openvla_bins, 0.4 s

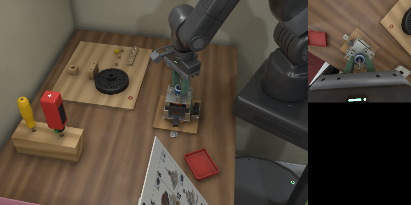R 78 -47 1058, -1 71 70, -57 -58 58, 31. Camera 1633, 1 -71 -70

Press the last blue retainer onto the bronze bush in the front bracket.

127 124 125 128 128 128 51
